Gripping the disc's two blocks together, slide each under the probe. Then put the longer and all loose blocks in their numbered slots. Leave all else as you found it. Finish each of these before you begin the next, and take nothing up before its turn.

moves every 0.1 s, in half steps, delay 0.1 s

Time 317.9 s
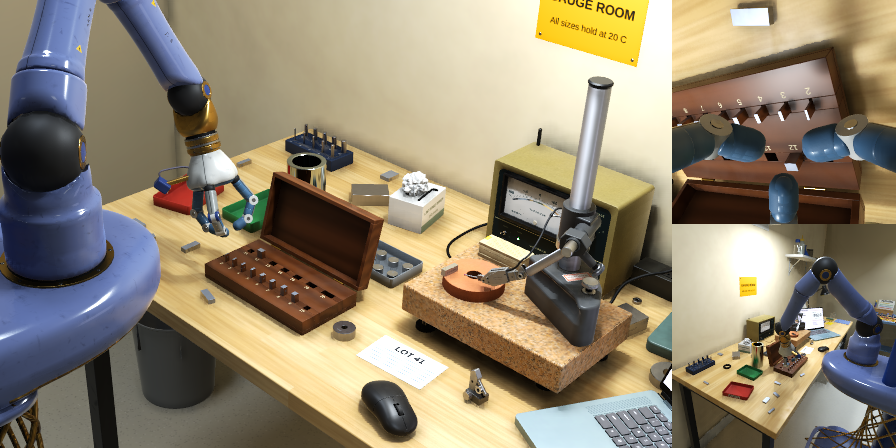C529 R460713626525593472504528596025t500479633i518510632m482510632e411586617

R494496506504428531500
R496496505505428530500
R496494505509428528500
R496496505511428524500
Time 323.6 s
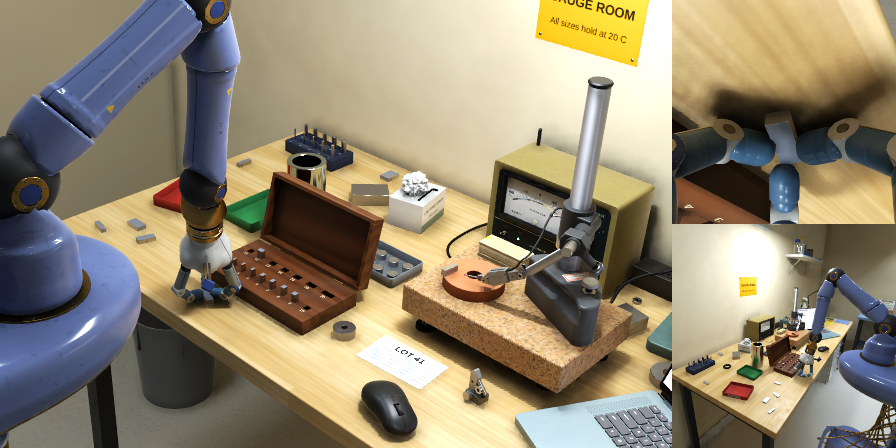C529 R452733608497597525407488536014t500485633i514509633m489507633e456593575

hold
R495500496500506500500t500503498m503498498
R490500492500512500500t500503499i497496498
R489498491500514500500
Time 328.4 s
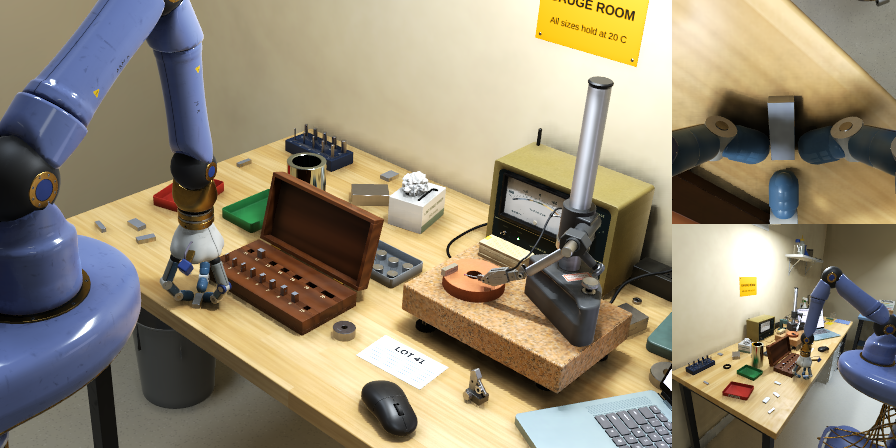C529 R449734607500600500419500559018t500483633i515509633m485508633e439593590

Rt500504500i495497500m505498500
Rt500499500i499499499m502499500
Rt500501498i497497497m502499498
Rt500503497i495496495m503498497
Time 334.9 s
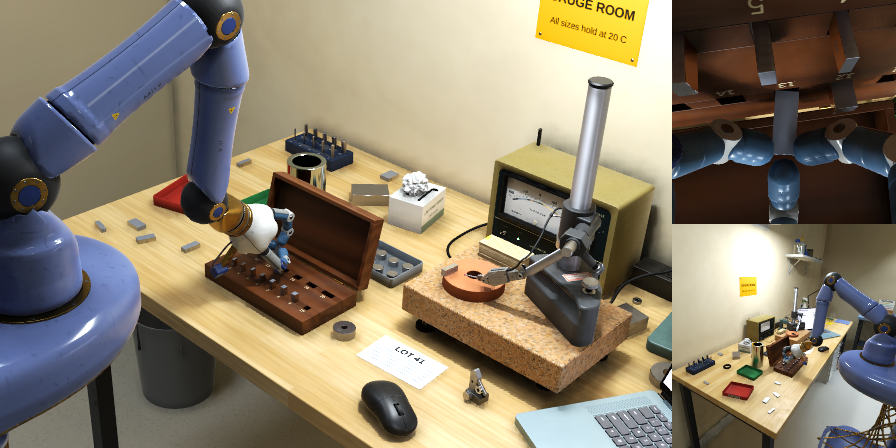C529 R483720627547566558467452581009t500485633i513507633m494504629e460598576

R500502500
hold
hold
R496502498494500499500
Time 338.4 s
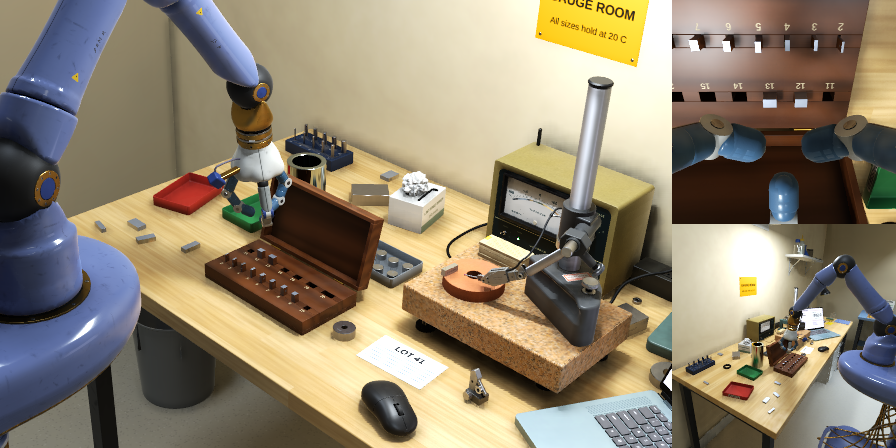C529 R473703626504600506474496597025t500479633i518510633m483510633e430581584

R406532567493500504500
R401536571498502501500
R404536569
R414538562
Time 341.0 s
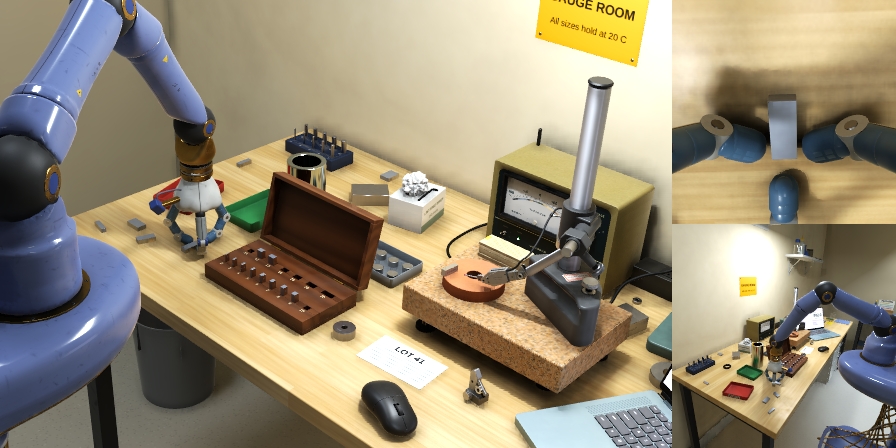C529 R444734651500600500478500598025t500480632i518510632m482510632e418608608

R501498502t500505500i493496500m507496500
R499494503i492495500m509495500
Rt500504500i496497500m504498500
Rt500499500i499499499m502499500
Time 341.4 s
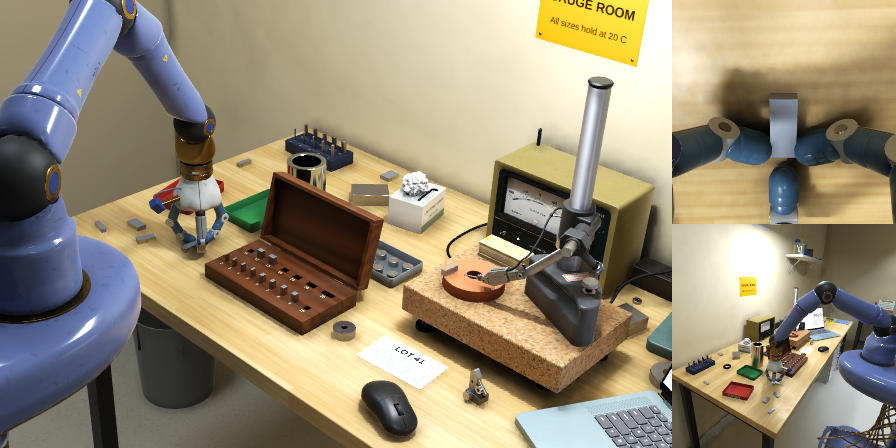C529 R444734651500600500478500598014t500483633i512508633m489507633e418608608

Rt500502498i497497497m501499498
Rt500503497i495496496m503498497
hold
Rt500504498m503499499
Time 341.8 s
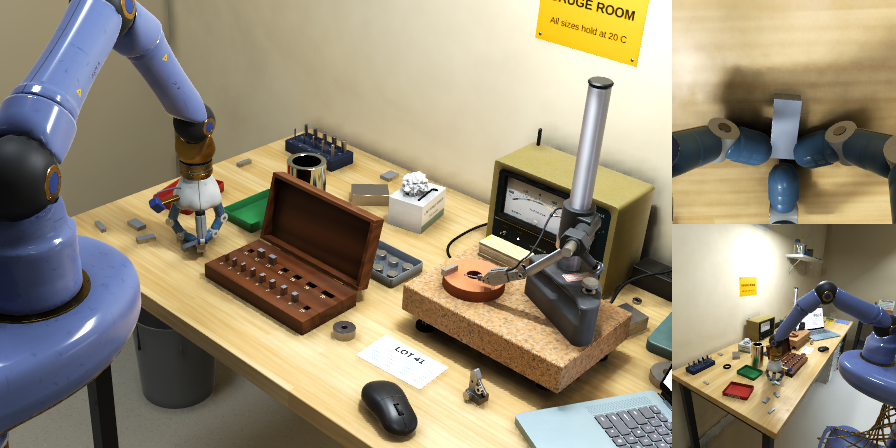C529 R444734651500600500478500598012t500484632i511508633m491505630e418608608

R500496500i497495497
R500490500
R500484500i497494497
R500480500
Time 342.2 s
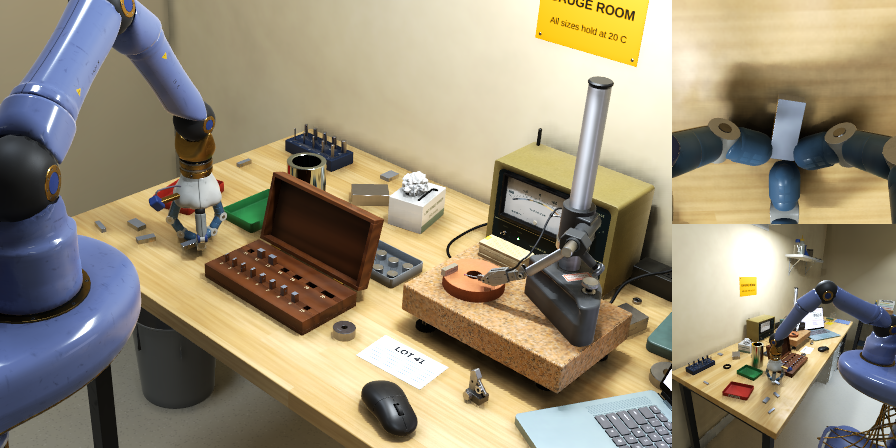C529 R444732651500600500478500598010t500484632i511509633m493505630e417607608

R500486500
hold
hold
R508482490
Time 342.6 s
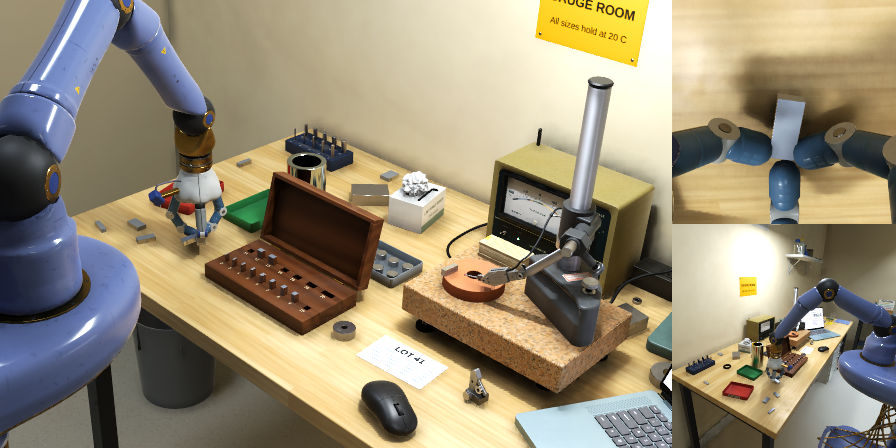C529 R444730652500600500478500598010t500484633i511509633m493505630e417605607

R521464477500498500500
R543454457500494500500
R560454439498490501500
R571452426498490501500i498493497
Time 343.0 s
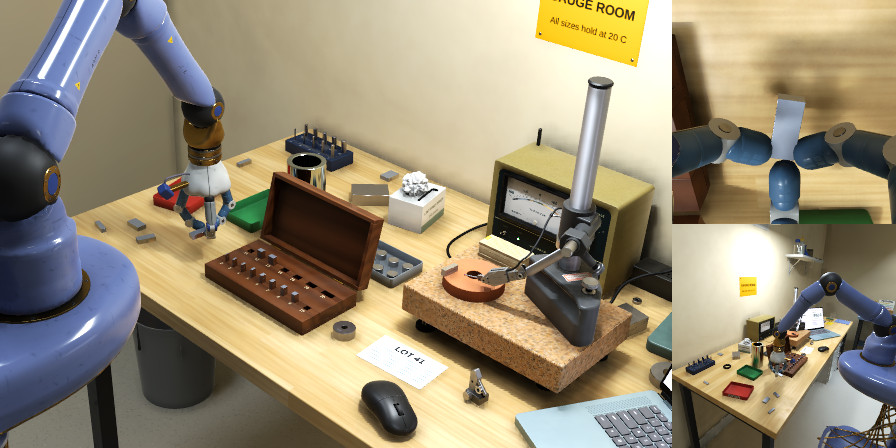C529 R450723645500600500475500597010t500484633i511509633m493505630e420599603

R577448420501490502500e546450446
R578448419506488506500e553452439
R580448418507488507500e561456429
R578450419510490508500e561460421
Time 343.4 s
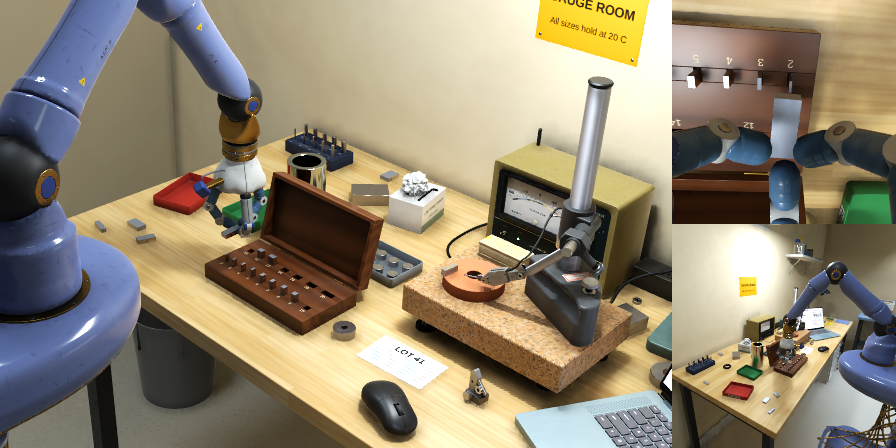C529 R467712628497600504467496594010t500483633i512508633m493505630e430588591

R575454424515490504500e554464419
R553478450524494489500
R529506478531502470500
R512522497534506461500
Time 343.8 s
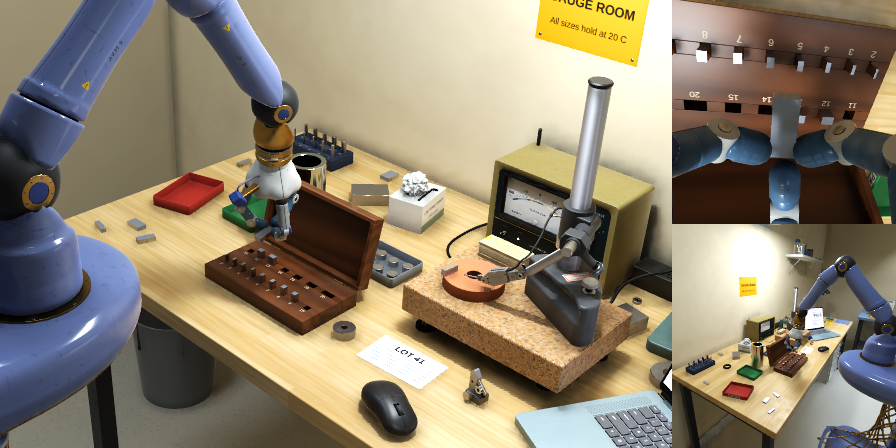C529 R480705615501598518461484591010t500483633i512508633m493505630e441580574

R508528502533506456500
R508532502529506457500
R506532508523504458500
R503534512516502466500
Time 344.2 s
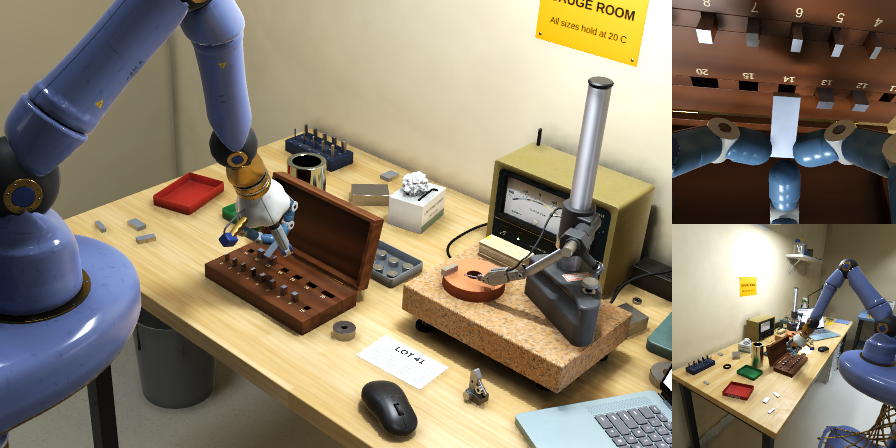C529 R483712616531587538458477588010t500483633i512508633m493504630e454582561

R499536510509502475500
R496536505506502487500
R494532499
R494516494
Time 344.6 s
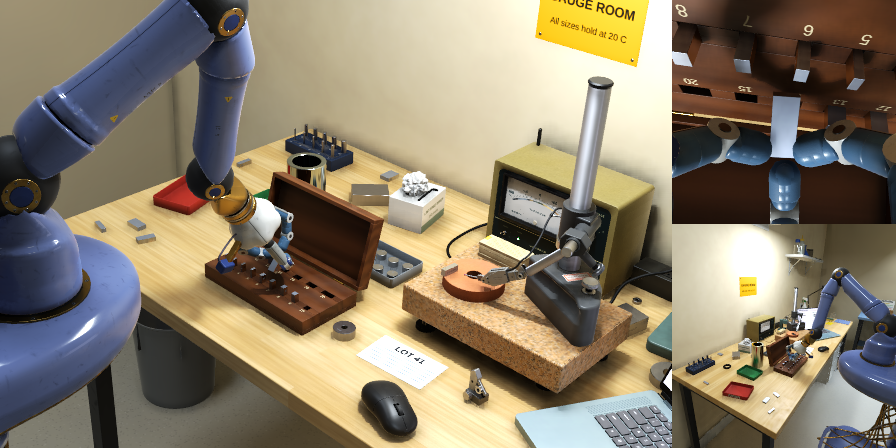C529 R484719617544579542456479587010t500483633i512508633m493504630e463592563

R491502494
R489494491
R488492489
R488490489
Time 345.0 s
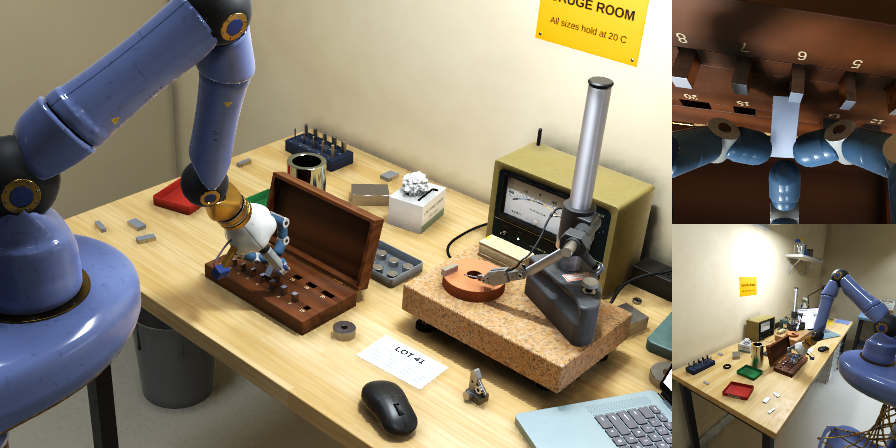C529 R482719615544579542456478587010t500483633i512508633m493504630e464594563

R489488491e498490489
hold
R500496500
R507496507
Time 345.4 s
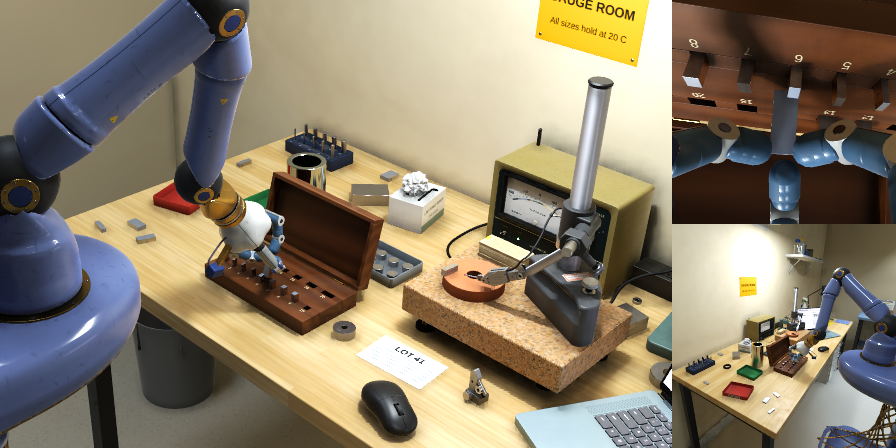C529 R480718614544579542456478587010t500483633i512508633m493504630e463592562

R513492513504502499500
R517494515514506503500
R519496514525508505500
R520498513530510506500
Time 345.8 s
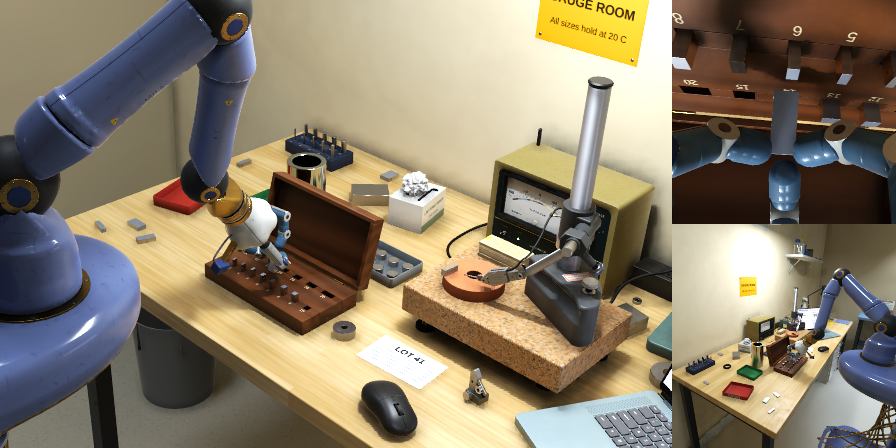C529 R483716617545577546459472587010t500483633i512508633m493504630e464592560

R519500514532512508500
R515504512525508505500
R510508508517504503500
R502506503508502502500
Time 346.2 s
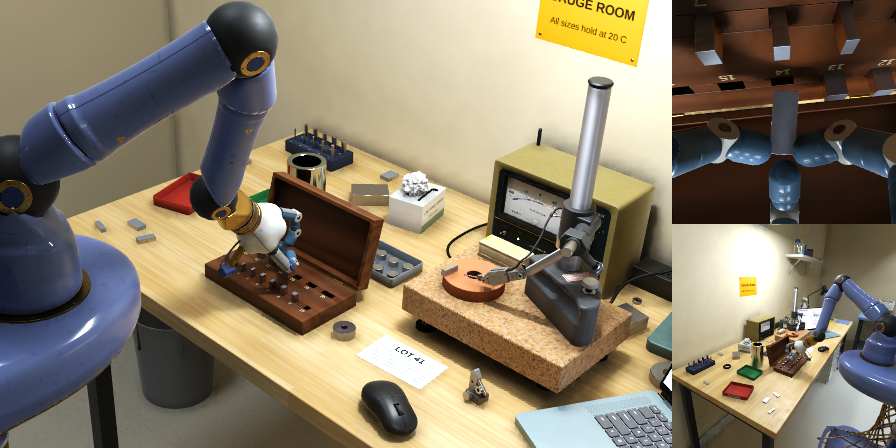C529 R487717620545569557466454582010t500483633i512508633m493504630e472600552

hold
hold
hold
R500504500497498499500
R501508502494498499500
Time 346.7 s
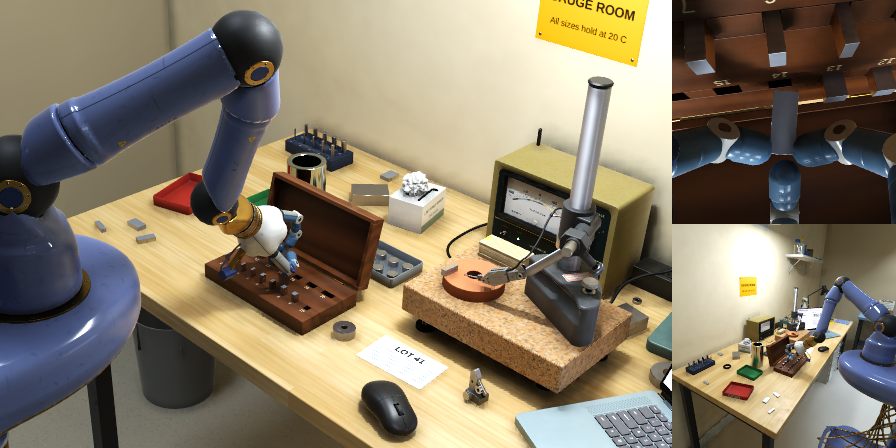C529 R487717620545568558467452581010t500483633i512508633m493504630e474602550

R502508503
R505504504
R507502503
R507502503
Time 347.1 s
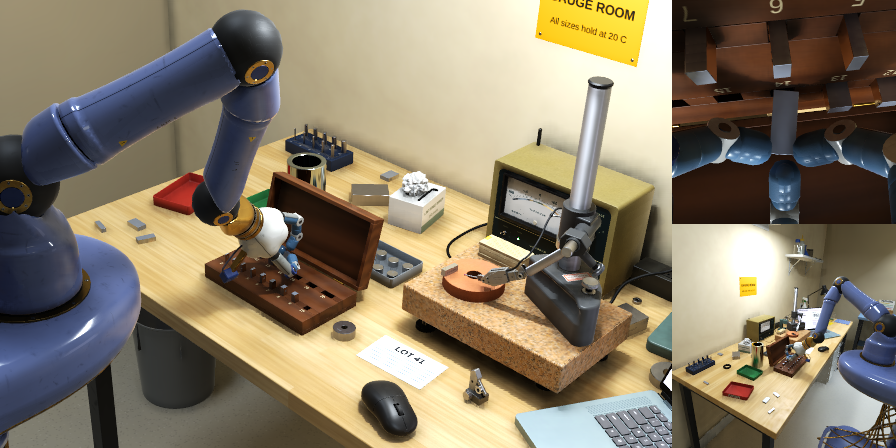C529 R488719621545569557466454582010t500483633i512508633m493504630e474603552

R507502503e504502492
R506500501
hold
hold
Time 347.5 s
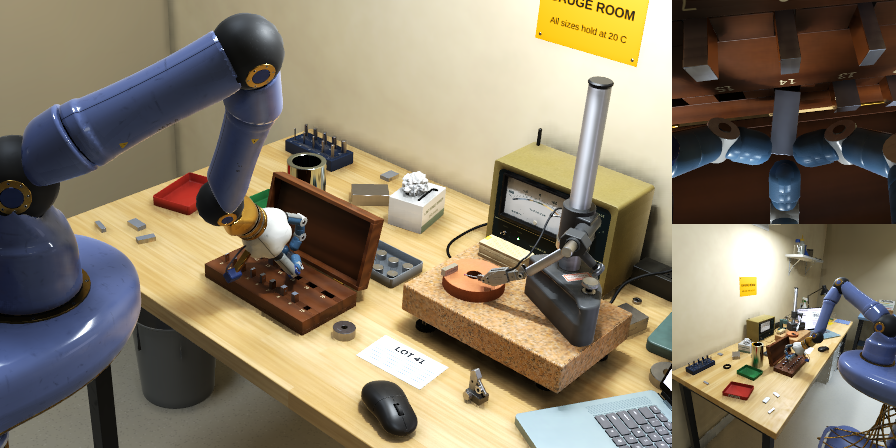C529 R489719621545569557466454582010t500483633i512508633m493504630e475604551

hold
R500500500498496494500
R501500502499492488500
R499502503497494488500
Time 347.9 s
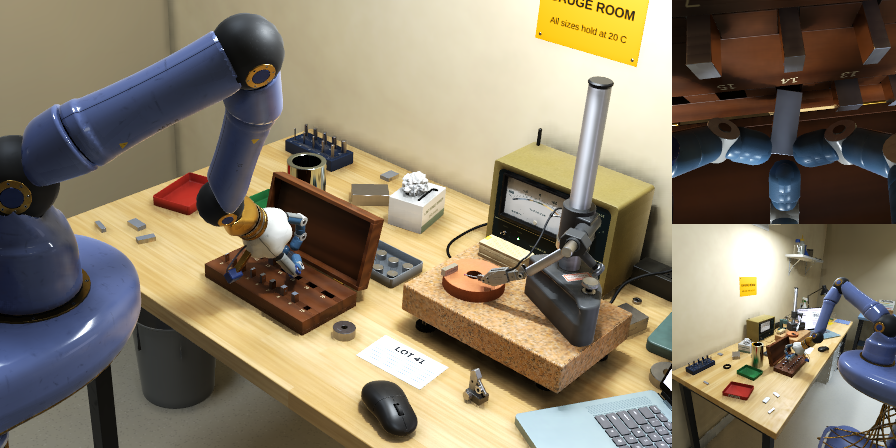C529 R489719621545568557464455582010t500483633i512508633m493504630e474604552

R497504502493498490500
R496504501492500491500
R496506501493502493500
R497504499495502496500
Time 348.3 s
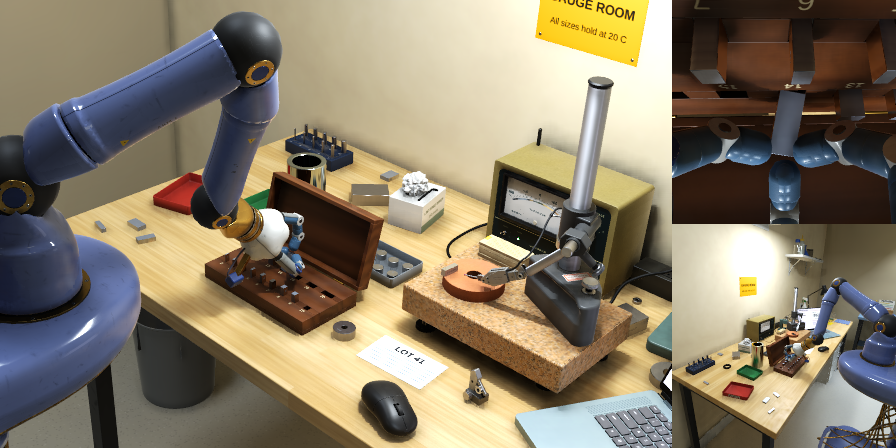C529 R489720622549567556459461582010t500483633i512508633m493504630e474604556

hold
R500500500499500498500
hold
hold
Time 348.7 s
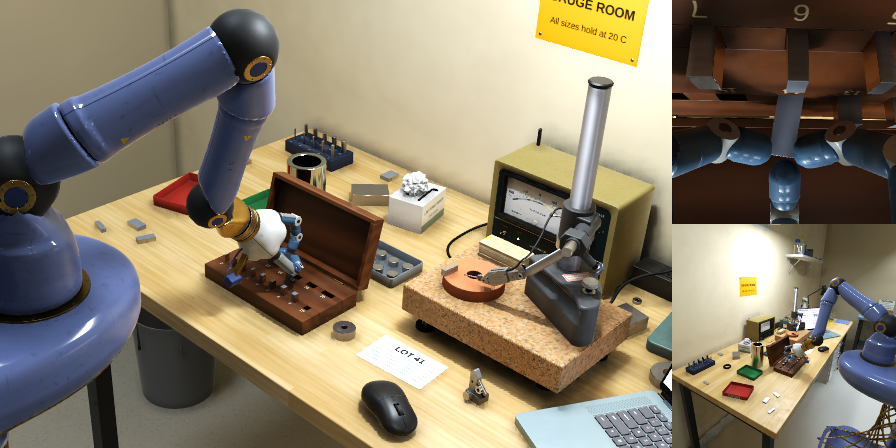C529 R488720622551567555458464583010t500483633i512508633m493504630e473604558

R496502498493500500500
R492502496488498501500
R491502497489498498500
R494502499491500497500
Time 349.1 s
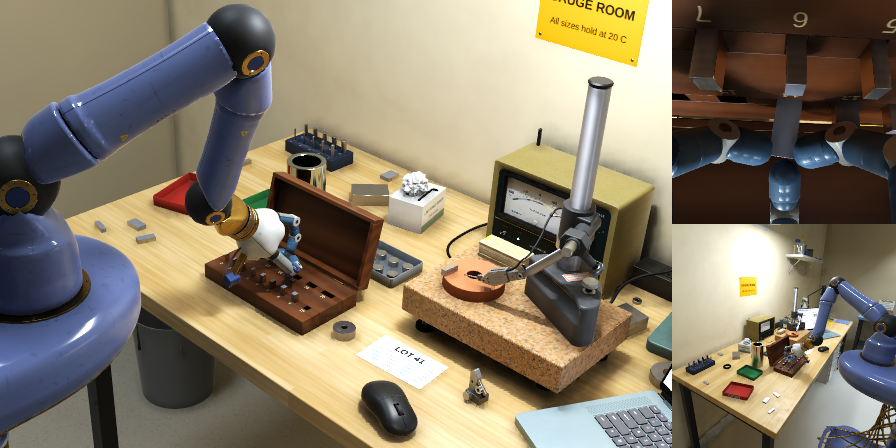C529 R487721621550569552458467585010t500484633i512508633m493504630e471603560

R494504499491500497500
R494504499492500498500t500503498i498496498
Rt500501499i499498499
Rt500499500i501500500
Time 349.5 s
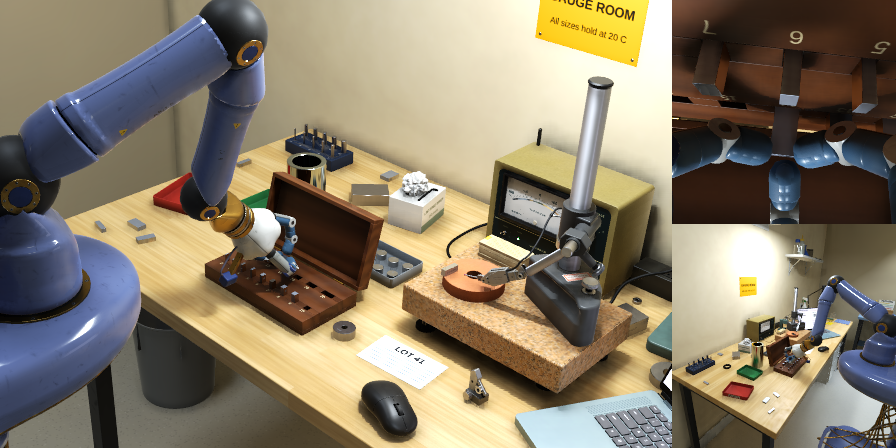C529 R486722621552571548457474586010t500484633i512508633m493504630e469602565

Rt500498500i501501500m499501500
Rt500498500i502501500m498501500
Rt500496500i504502500m493504501
Rt500498500i504502500
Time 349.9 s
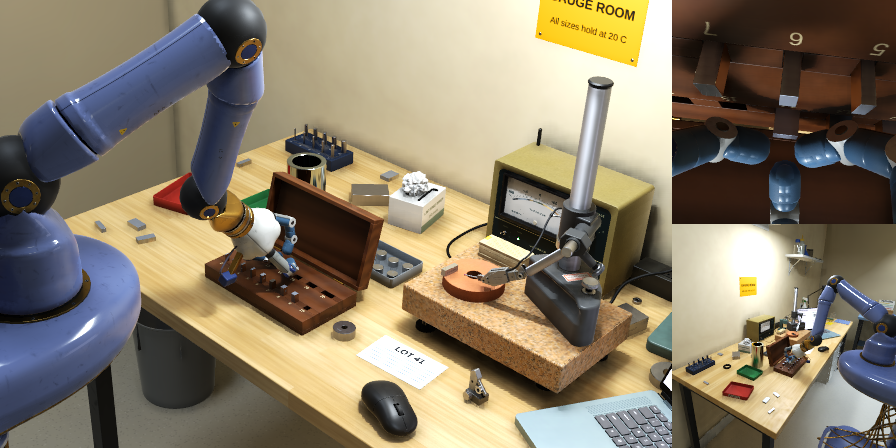C529 R486722621552571547457474586013t500482633i513509633m492505630e468602565

Rm495503501
hold
hold
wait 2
R498478497
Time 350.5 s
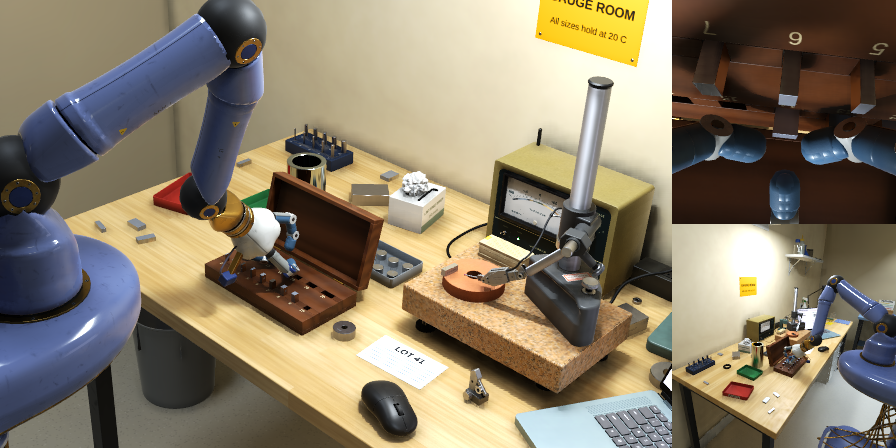C529 R486722621552571547457474586022t500480633i516511633m486509631e468602565

R494458494499500506500e482454476
R496450493498498523500m499500501
R501454494495496539500i500499500m498501501
R503456493488492551500
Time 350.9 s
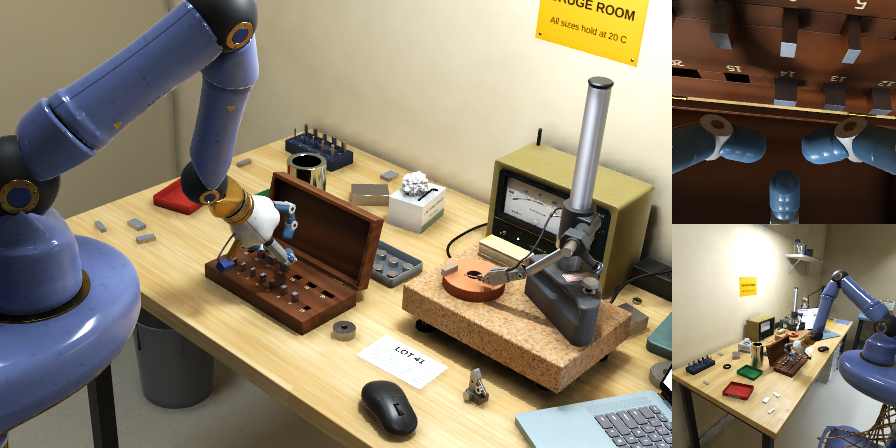C529 R485715620547575547458472586022t500480633i517511633m486509631e465593560

R499458496479490559500m498501501
R496460498473488561500t500501500
R489460502468488557500t500499500i502501500m498501501
R467472512463494546500
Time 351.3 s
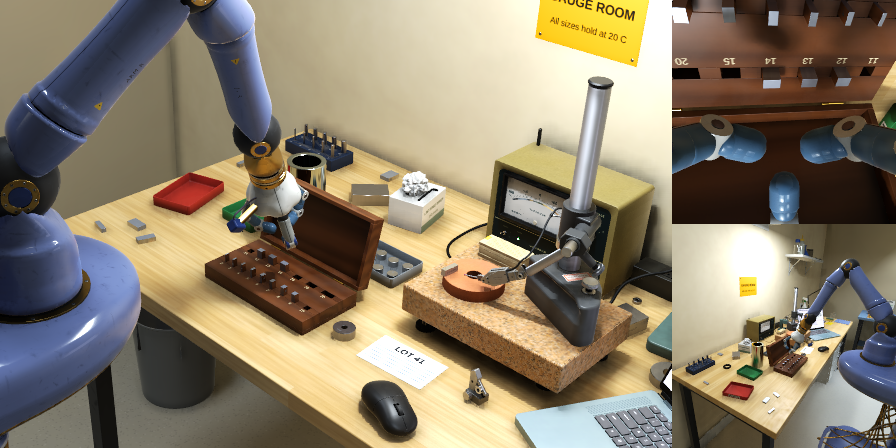C529 R484707619510592537465468588023t500480633i517510633m483510632e453581559

R441486530462502533500
R413504550466510510500m499500500
R395518562473516492500
R388522567478520486500
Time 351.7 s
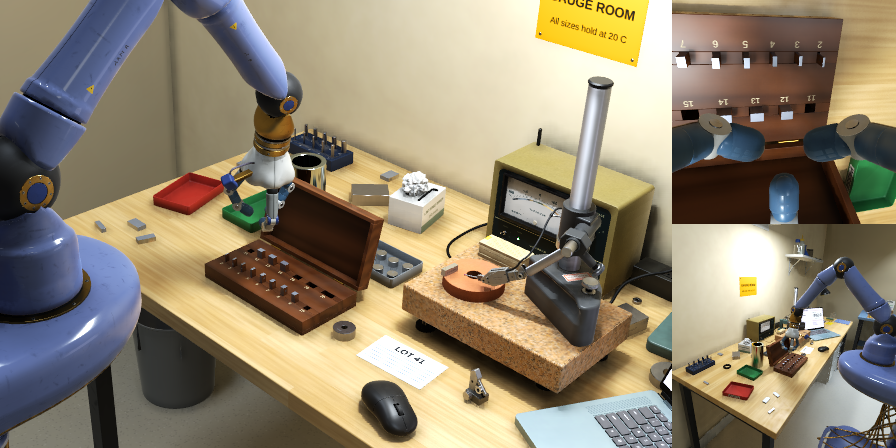C529 R471704624487598513473484595026t500479633i518511633m482510633e441582577

R387522568484522487500
R389522569488520489500
R391522567493520493500
R390522566497520495500
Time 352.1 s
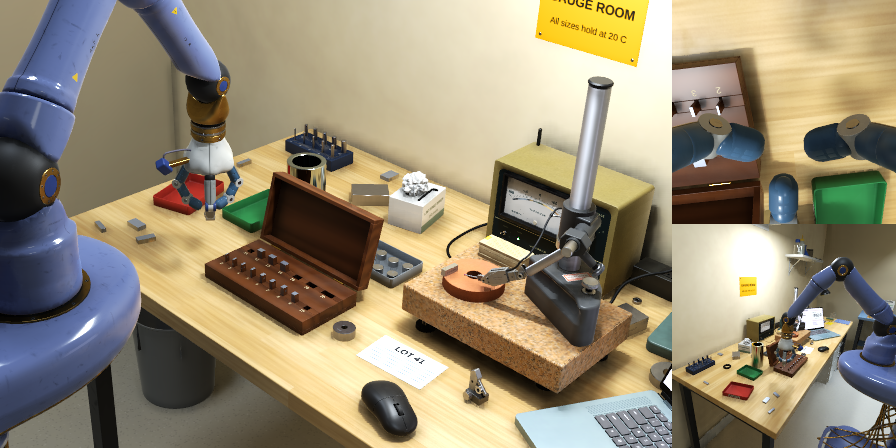C529 R448708638498600502487498599027t500479633i519511633m482510633e421585592

R392524565499520498500
R402526558500520500500
R418530550501516502500
R452536529501508502500
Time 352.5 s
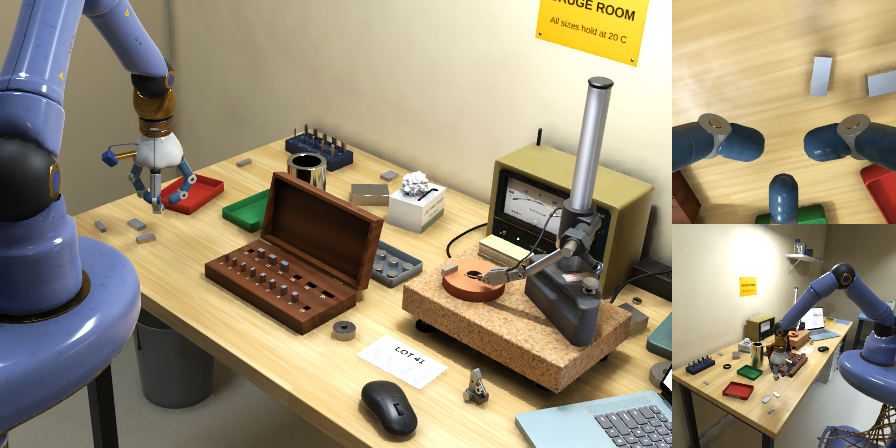C529 R425714652500600499502501600027t500479633i519511633m482510633e405592601

R482538509
R498524501
R502508499
hold
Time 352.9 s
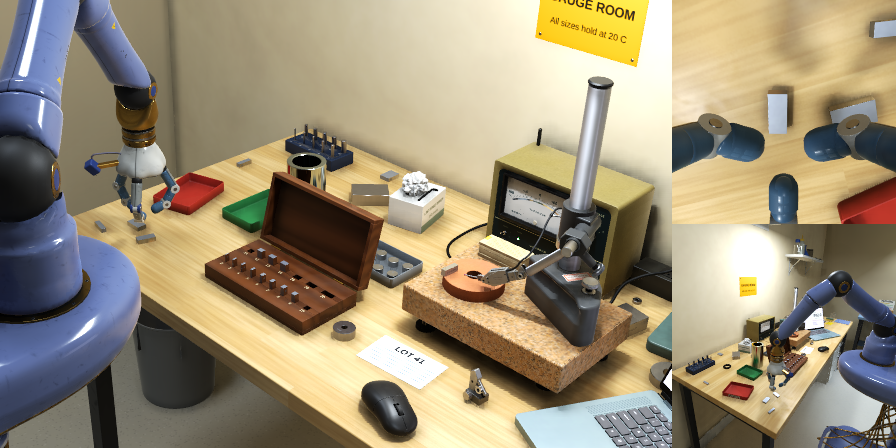C529 R418721656500600499506501600027t500479633i519511633m482510633e402598605

hold
R510516501500504500500
R519534504500506500500
R522542504500506500500
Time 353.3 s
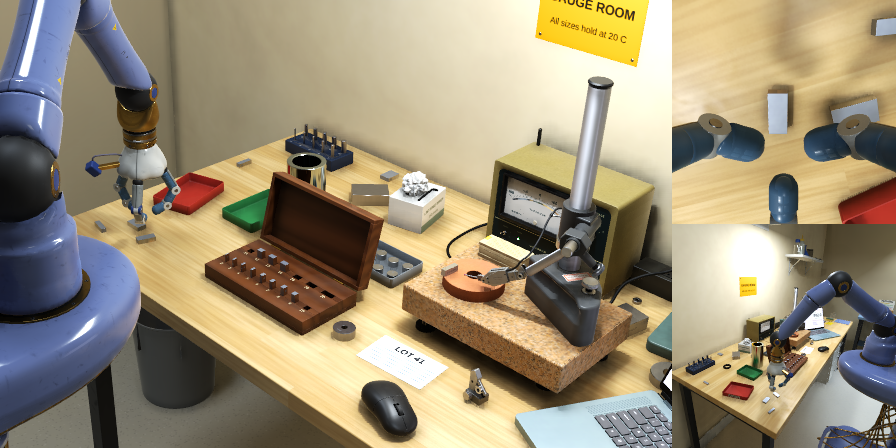C529 R419722656500600500507500600027t500479633i519511633m482510633e403599605

R519540504502504499500
R511532502502502499500
R504524499
R502522499
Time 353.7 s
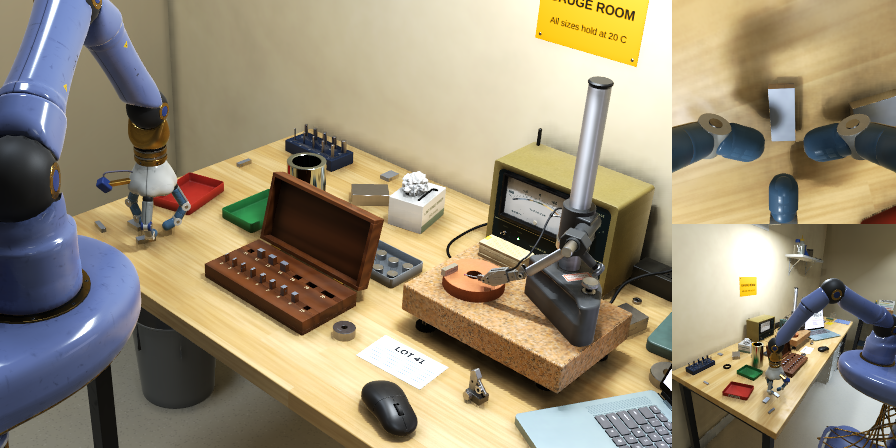C529 R423731657500600500510500600027t500479633i519511633m482510633e405605609

R501520502
R500512500
hold
hold
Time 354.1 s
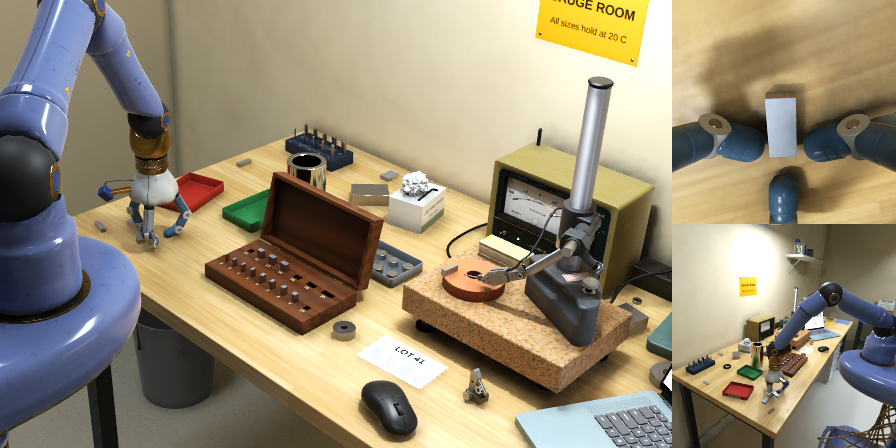C529 R423734657500600500510500600026t500479632i518511632m482510632e406608610

R500498500t500503500i498499500m502499500
R500494500t500508500i493496500m507496500
Rt500501499i499499499m501499499
Rt500502499i496497498m504498498
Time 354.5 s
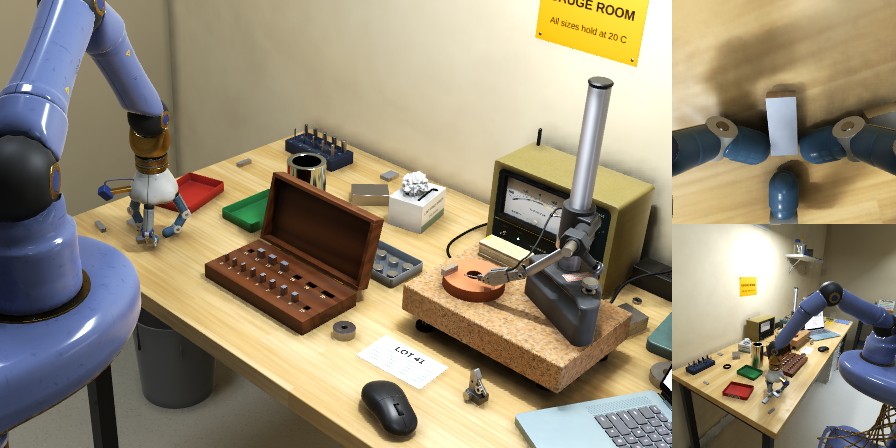C529 R423734657500600500510500600018t500484633i515509633m485508633e406608610

Rt500503498i495497497m505498497
hold
hold
Rt500504498i496496497m502499499
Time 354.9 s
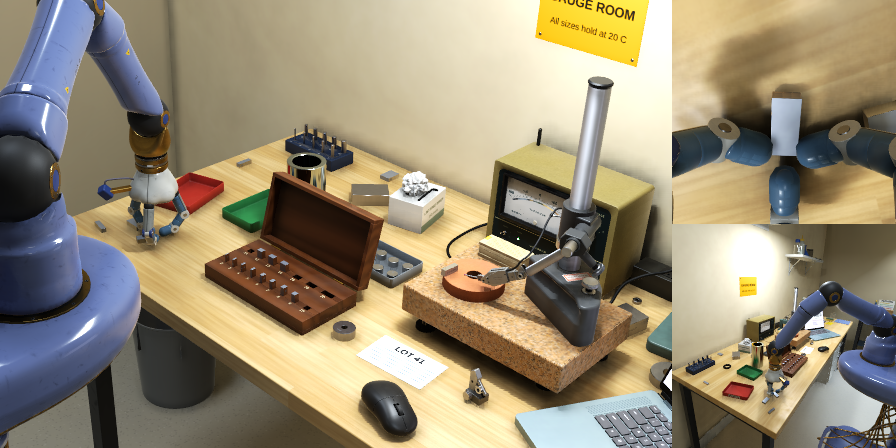C529 R423734657500600500510500600014t500484632i513509632m490506630e406608610

R500496500
R500490500i497495497m501499500
R500484500
R500480500e492488496
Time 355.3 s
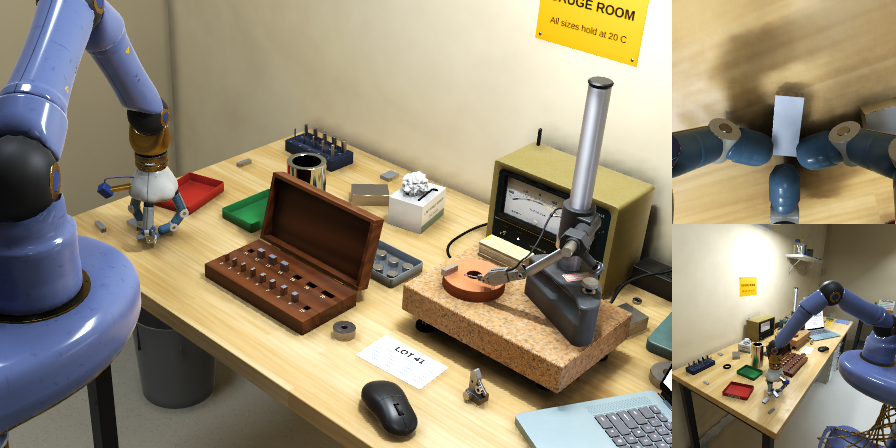C529 R423732657500600500510500600012t500484632i513510632m491506629e406607609

R500486500e493492497
Re497498499
hold
hold
R512482492
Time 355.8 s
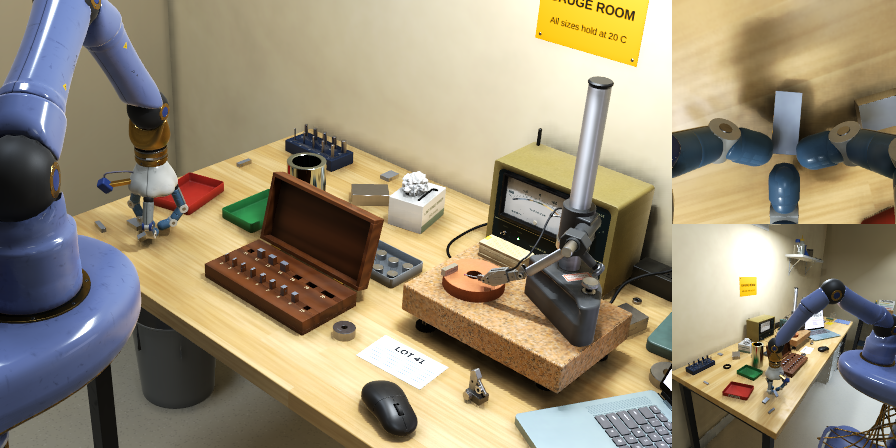C529 R423730657500600500510500600012t500484632i513510632m491505630e405605609

R526466481498496501500i497494498
R552460463498492501500
R574462446500488500500
R588462437500486500500
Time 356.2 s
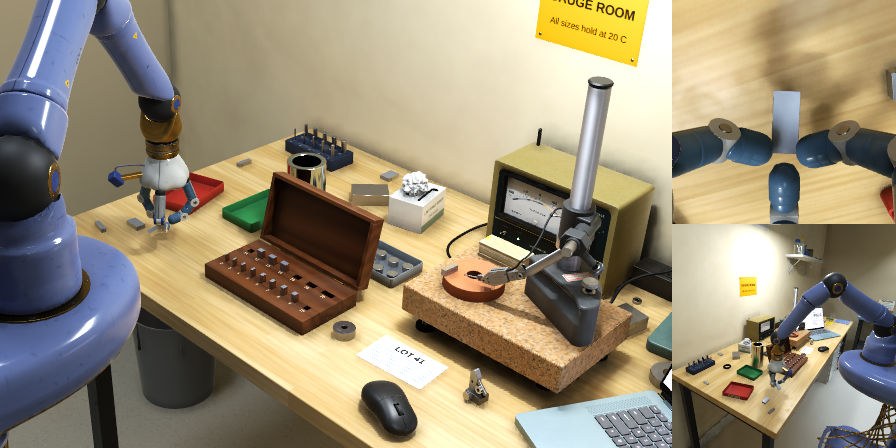C529 R431724651500600500506500600012t500484632i513509632m491505630e409600606

R593460431500484500500
R593458431498484501500
R594458433498486501500e551466454
R594458433498486501500e547470455
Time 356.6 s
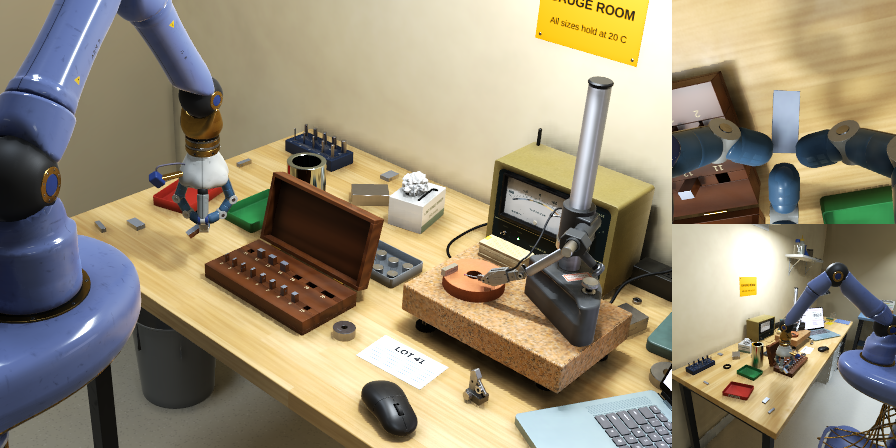C529 R451715636500600500494500600012t500484632i513509633m491505630e422590596

R592458432499484498500
R593460431499484498500
R595460430498484501500i497493497
R596460431501486497500
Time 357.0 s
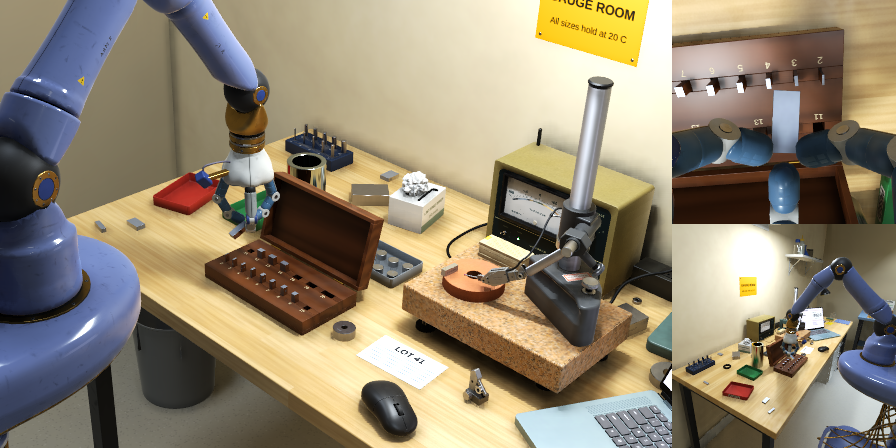C529 R472706622500600500482500598012t500484632i513509633m491505630e432583585

R589466439504486492500
R562488459517490479500
R536510481530496466500
R515522497536500460500
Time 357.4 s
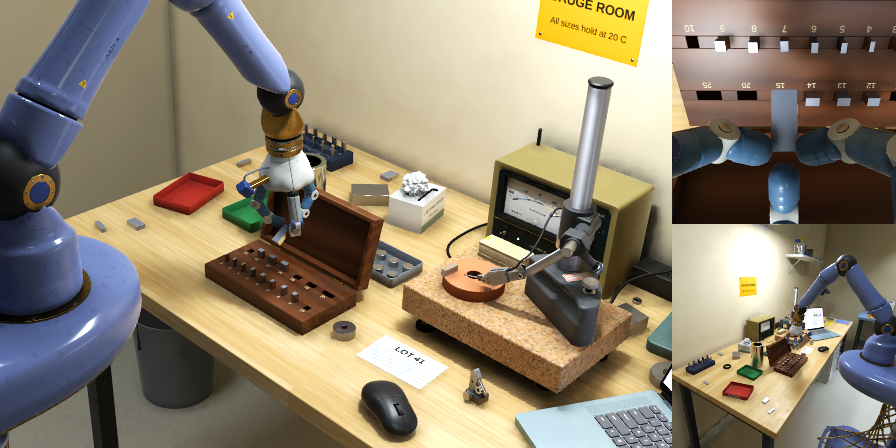C529 R488702611510599510473493596013t500484632i514508633m491505630e440579574

R507528503537500461500
R504530502539500462500
R504528502543500467500
R502526503546498472500
